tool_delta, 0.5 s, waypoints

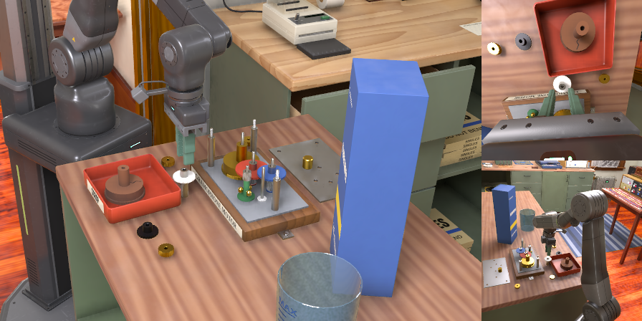R -86 751 1241, 0 100 0, -41 0 91, 25. Base. Camera 850, 2 52 85, 100 -3 0

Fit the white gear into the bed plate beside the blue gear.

R503501535500500500500
